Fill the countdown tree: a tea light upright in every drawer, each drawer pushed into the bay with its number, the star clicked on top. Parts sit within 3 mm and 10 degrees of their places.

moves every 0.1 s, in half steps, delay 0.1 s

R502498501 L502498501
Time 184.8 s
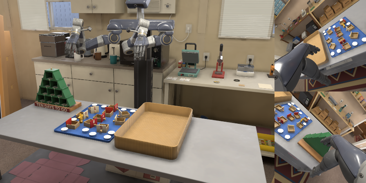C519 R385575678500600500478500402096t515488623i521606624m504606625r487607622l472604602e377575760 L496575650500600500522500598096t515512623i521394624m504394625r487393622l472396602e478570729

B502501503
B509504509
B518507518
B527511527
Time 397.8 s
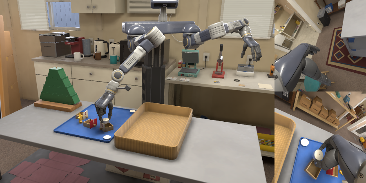C519 R453637541501600500437501422020t515522625i514570626m507544566r490541559l479540554e519537590 L679575645500600500468500595096t515512623i521394624m504394625r487393622l472396602e616530624

R500502506498462501500
R500502506500462500500
R499506511500462500500e485518491
R499508511500462500500e477512490
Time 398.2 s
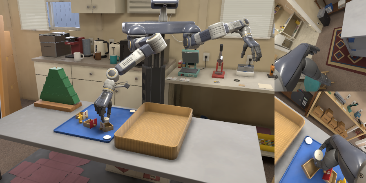C519 R453637543500600500462500407020t515522625i514570626m507544566r490541559l479540554e522545589 L679575645500600500468500595096t515512623i521394624m504394625r487393622l472396602e616531624

R498508509500462500500
R500506508500462500500
R501506510502464499500
R501506510500464500500
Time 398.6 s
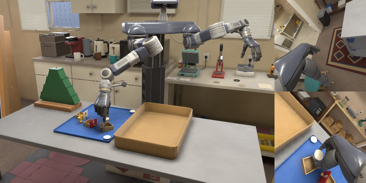C519 R453638545500600499491499400020t515522625i514570626m507544566r490541559l479540554e516549587 L679575645500600500468500595096t515512623i521394624m504394625r487393622l472396602e616531624

R501506510500462500500e465508491
R499508511501464498500
R500506508499464498500
R501506510500464500500
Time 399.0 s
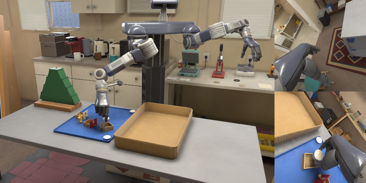C519 R453639548500600500519500402020t515522625i514570626m507544566r490541559l479540554e510552585 L679575645500600500468500595096t515512623i521394624m504394625r487393622l472396602e616531624

R500506508500464500500
R500508508500466500500e470510495
R500506508500470500500
R500506506502474499500
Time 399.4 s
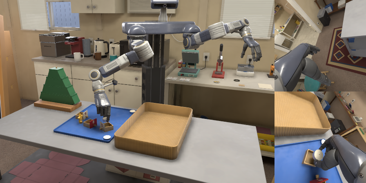C519 R453640550500600499545499411020t515522625i514570626m507544566r490541559l479540554e504555584 L679575645500600500468500595096t515512623i521394624m504394625r487393622l472396602e616531624

R499504504502478499500
R501502504500484500500
hold
hold
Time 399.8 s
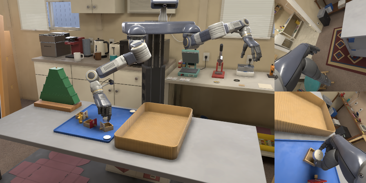C519 R453641552500600500557500418020t515522625i514570626m507544566r490541559l479540554e501557583 L679575645500600500468500595096t515512623i521394624m504394625r487393622l472396602e616531624

R503518495
R505534495
R503534497e492512500
R501526498
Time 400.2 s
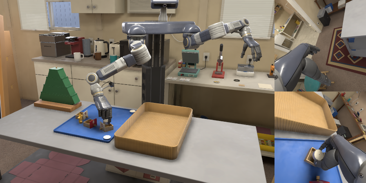C519 R453645551500600500557500418020t515522625i514570626m507544566r490541559l479540554e500560583 L679575645500600500468500595096t515512623i521394624m504394625r487393622l472396602e616531624

R501516498
hold
hold
Rt499507499
hold
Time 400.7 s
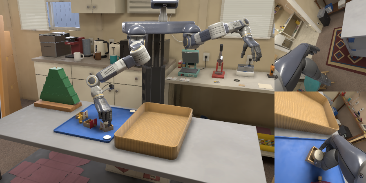C519 R453647551500600500557500418020t515522625i514570626m507544566r490541559l479540554e499561583 L679575645500600500468500595096t515512623i521394624m504394625r487393622l472396602e616531624

Rt500504499i501496499
Rt501500500i500501500
Rt501498500i500502500
Rt501497500i500503500
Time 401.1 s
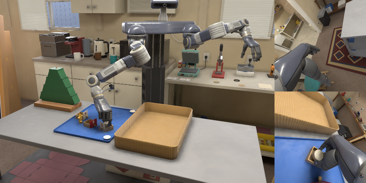C519 R453647551500600500557500418022t515521625i515571626m507544566r490541559l479540554e499561583 L679575645500600500468500595096t515512623i521394624m504394625r487393622l472396602e616531624

Rt500496500i500503500
Rt500493500i500508500m500500502r500500502l500500501
Rt500490500i500511500m500499505r500499504l500498502
Rm500500506r500499505l501498503
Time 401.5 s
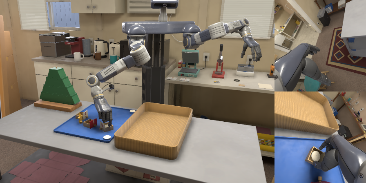C519 R453647551500600500557500418030t515516625i515578626m506544567r490541560l479540554e499561583 L679575645500600500468500595096t515512623i521394624m504394625r487393622l472396602e616531624

Rm500500505l501498503
Rl500500502
R497502497503500495500m500500502r500500502
R492502492511500487500l500500501
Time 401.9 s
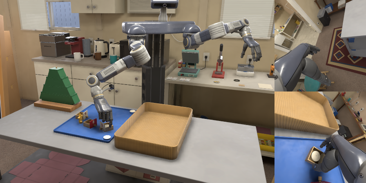C519 R453647551501600500557499418040t515509625i515584626m506544573r490540565l479538558e499561583 L679575645500600500468500595096t515512623i521394624m504394625r487393622l472396602e616531624

R487504489515500479500l500500502
R484506488516500475500
R484512488518500475500
R487518489517500477500
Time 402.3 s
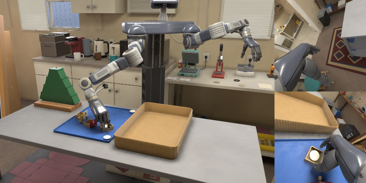C519 R451648549517598511557500418040t515509625i515584626m506544574r491540566l479538559e489564584 L679575645500600500468500595096t515512623i521394624m504394625r487393622l472396602e616531624

R487520491514500482500
R489520490511500485500
R494516491506500490500
hold
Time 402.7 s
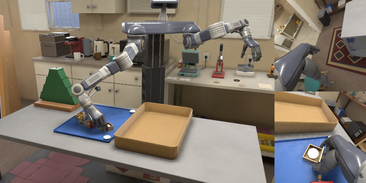C519 R449652548530593521558500418040t515509625i515584626m506544574r491540566l479539560e475570587 L679575645500600500468500595096t515512623i521394624m504394625r487393622l472396602e616531624

hold
hold
hold
hold
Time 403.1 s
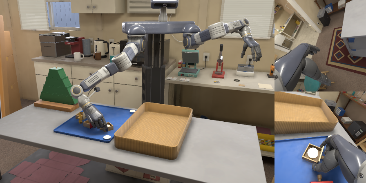C519 R448652548530593521557500418040t515509625i515584626m506544574r491540566l479539560e473571588 L679575645500600500468500595096t515512623i521394624m504394625r487393622l472396602e616531624

Rt500508500i501492500
Rt500511500i501489500
Rt500511500i500489500
Rt500503499i500495499
Rt501516497i502482496m500500498r499501498l500501498
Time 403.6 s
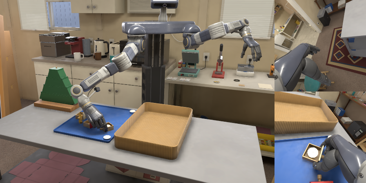C519 R448652548530593521557500418032t515514625i515579626m506544574r491540566l479539560e473571588 L679575645500600500468500595096t515512623i521394624m504394625r487393622l472396602e616531624

Rt502529493i504470492m500500497r500500497l501500497
Rt503534492i504468491m500500497l501501497
Rt503536491i504466490m500500497r500500497l501501497
Rm500500497r500500497
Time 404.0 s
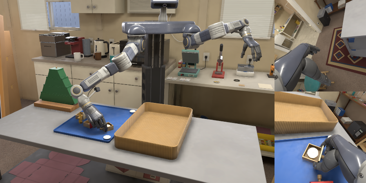C519 R448652548530593521557500418031t515514624i515577625m507544571r490540563l479539557e473571588 L679575645500600500468500595096t515512623i521394624m504394625r487393622l472396602e616531624

Rm500500497l500500498
R502494499t503536490m500500497r500500497l500500498
R502478499501500498500e501478496
R498458501501502498500m500500497r500501497l500501498
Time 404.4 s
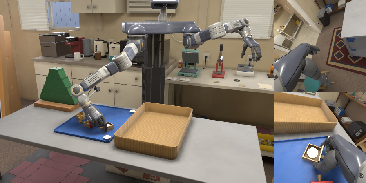C519 R448651548531593521557500418031t515515624i516577625m507544567r490540560l479540554e474571588 L679575645500600500468500595096t515512623i521394624m504394625r487393622l472396602e616531624

R495438505499506498500
R489440528500514500500m500500497r500501498l500501498
R474456558502524499500
R464470577501532498500e503466497
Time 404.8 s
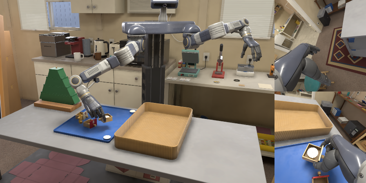C519 R445638555534592518548500412031t515515624i516577625m507544564r491541557l478541551e478561585 L679575645500600500468500595096t515512623i521394624m504394625r487393622l472396602e616531624

R460478583500536500500m500501499r499501499l500501499e492464500
R460484585502538499500e482472503
R460486585502538499500
R462484584502536499500
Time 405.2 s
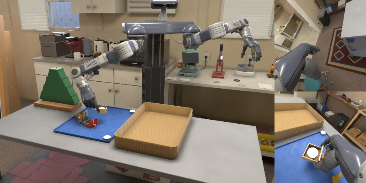C519 R437633571538592508524499403031t515515624i516577625m507545563r490542556l478542551e476555585 L679575645500600500468500595096t515512623i521394624m504394625r487393622l472396602e616531624

R462484584502536499500e462486512
R462484584500536500500e455486516
R462484584500536500500e451492519
R462484584502536499500e450494521
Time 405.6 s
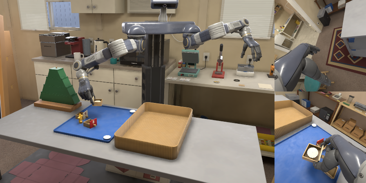C519 R428630590539592497495499400031t515515624i516577625m507545563r490542556l478542551e468552588 L679575645500600500468500595096t515512623i521394624m504394625r487393622l472396602e616531624

R461482582502536499500e448496524
R462484584502536499500e444494529
R462484584500536500500e441492534
R462484584500536500500e443496535
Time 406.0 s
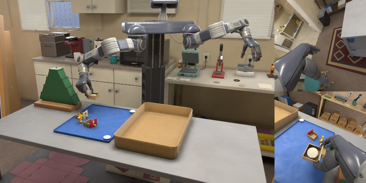C519 R419625609537592487467500406031t515515624i516577625m507545563r490542556l478542551e457551593 L679575645500600500468500595096t515512623i521394624m504394625r487393622l472396602e616530624

R464484584502536499500e441498544
R464484584500536500500e445494543
R464484584500538500500t504535490r500501499e445496549
R463484582500538500500e448494553
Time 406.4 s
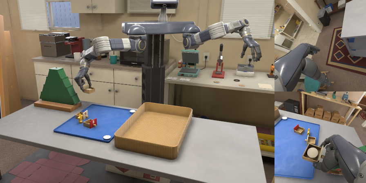C519 R411622628531592477442499419031t515515624i516577625m507545563r490542556l478542551e445550602 L679575645500600500468500595096t515512623i521394624m504394625r487393622l472396602e616531624

R463484580502536499500e452494554
R462486578502536499500e456494555
R459490573500536500500e460494554
R457494567500536500500e467498548
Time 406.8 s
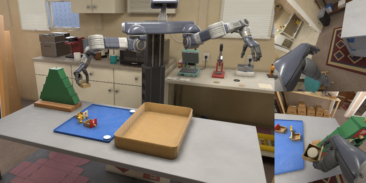C519 R401618646524592469421500439031t516515624i516577625m507545563r490543556l478542550e435548613 L679575645500600500468500595096t515512623i521394624m504394625r487393622l472396602e616531624

R456494561502538501500e477496537
R454498553502538501500e481496532
R450502546500536500500e482498534
R448508540500536500500e486498526
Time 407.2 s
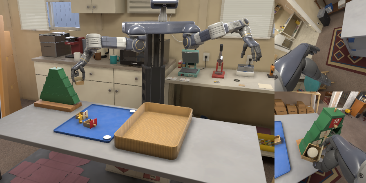C519 R390617660514592464407500464031t516515624i516577625m507545563r490543556l478542550e429547622 L679575645500600500468500595096t515512623i521394624m504394625r487393622l472396602e616531624

R446512532501538502500
R443514525502538501500
R441518519502538499500
R441522511500536500500e497508505
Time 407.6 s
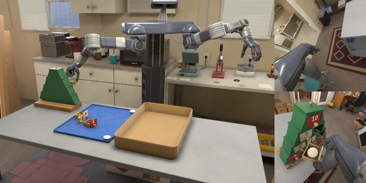C519 R375621667502592461400500496031t516515624i516577625m507545563r490543556l478542550e427549625 L679575645500600500468500595096t515512623i521394624m504394625r487393622l472396602e616531624

R442524509501534502500e499510498
R446522508502532501500e501512496
R452520504502530501500e501510496
R457518503500526500500
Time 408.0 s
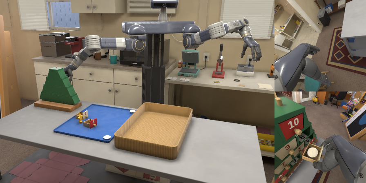C519 R364625670493592462402500518031t516515624i516577625m507545563r490543556l478542550e427550625 L679575645500600500468500595096t515512623i521394624m504394625r487393622l472396602e616530624

R463514501500522500500
R470512504502518501500
R476510502502514501500
R485506500501510502500
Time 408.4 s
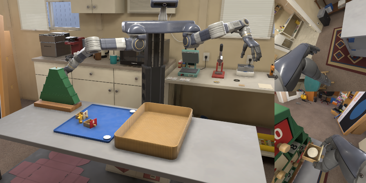C519 R355628671487592463406500533031t516515624i516577625m507545563r490543556l478542550e427552624 L679575645500600500468500595096t515512623i521394624m504394625r487393622l472396602e616530624

R496502499
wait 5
R504498499
hold
hold
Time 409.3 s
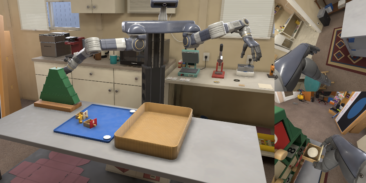C519 R354628671485592464407499536031t516515624i516577625m507545563r490543556l478542550e428553624 L679575645500600500468500595096t515512623i521394624m504394625r487393622l472396602e616530624

hold
R500500492500502500500
R498500486500504500500
R497500480
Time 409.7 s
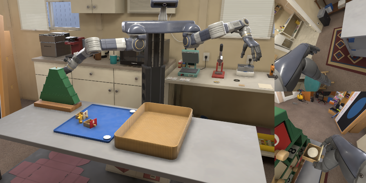C519 R354628670485592464407499537031t516515624i516577625m507545563r490543556l478542550e428553623 L679575645500600500468500595096t515512623i521394624m504394625r487393622l472396602e616530624

R494500479
R492500475
R493500473
R493502473
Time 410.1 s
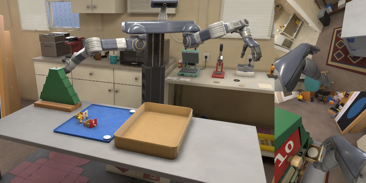C519 R352628665485592464407499538031t516515624i516577625m507545563r490543556l478542550e429553621 L679575645500600500468500595096t515512623i521394624m504394625r487393622l472396602e616530624

R493502475
R494502477499500498500
R495502481e499494502
R497500488
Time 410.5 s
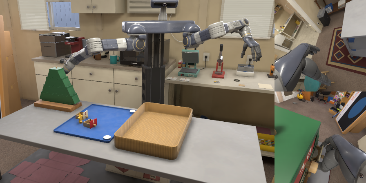C519 R350629660486592464407500538031t516515624i516577625m507545563r490543556l478542550e431553618 L679575645500600500468500595096t515512623i521394624m504394625r487393622l472396602e616530624

hold
hold
Rt502527494i502473493
Rt501509499i501491499
Rt500499500i500501500
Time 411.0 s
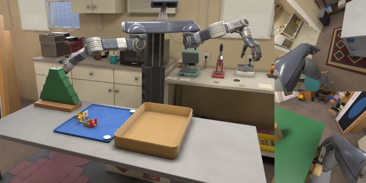C519 R350629659486592464407500538031t516515624i515577625m507545563r490543556l478542550e431553618 L679575645500600500468500595096t515512623i521394624m504394625r487393622l472396602e616530624

Rt500498500i501502500
Rt500497500i500503500
Rt500497500i500504500
R504498501t500497500
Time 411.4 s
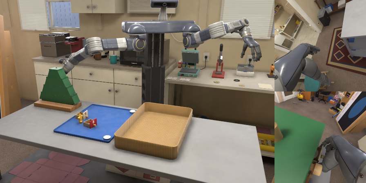C519 R350629659486592464407500538035t516512624i515580625m507545563r490543556l478542550e431553618 L679575645500600500468500595096t515512623i521394624m504394625r487393622l472396602e616530624

R510492516i500501500m500499504r500499502l500499501
R518486528496496501500t499500500i500499500m500498507r500498506l501498505
R526490522486490504500t499501500m500498507r500499504l500498504
R533496506479484507500t500502500m500500506r500498504l501498506
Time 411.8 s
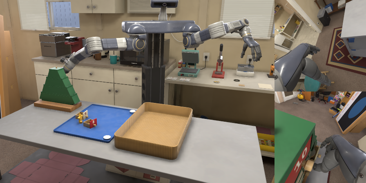C519 R352627663486591461407501536038t515510624i515582625m507543568r490541559l478540553e429552621 L679575645500600500468500595096t515512623i521394624m504394625r487393622l472396602e616530624

R532498498477482508500t500502500m500501505r500499505l500500503
R530500494479484506500l500500503e482496536
R521500493485488504500r500501503l500500502e487496528
R512500489491492504500r500500502e491498521
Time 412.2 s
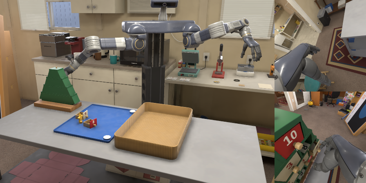C519 R358626663487584447403501525036t515511624i515582625m507544573r490540564l478540557e426552626 L679575645500600500468500595096t515512623i521394624m504394625r487393622l472396602e616530624

R502500485r500500501e495502512
R497500482498498501500l501500501
R495498481
R495502483
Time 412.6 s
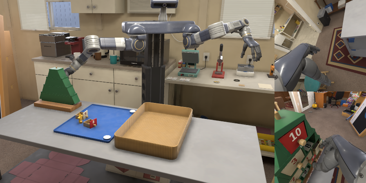C519 R359626659487581442402500521036t515512624i515582625m507544574r490540566l479539559e426551627 L679575645500600500468500595096t515512623i521394624m504394625r487393622l472396602e616530624

R496500485
R498500486
R499500490
hold
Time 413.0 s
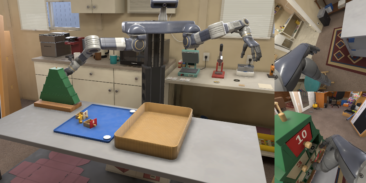C519 R358626657487581442402500521036t515512624i515582625m507544574r490540566l479539559e427551625 L679575645500600500468500595096t515512623i521394624m504394625r487393622l472396602e616530624

hold
R508498516t500498500i500503500
R519492532502500499500
R543478530505504497500i500502500e501480502
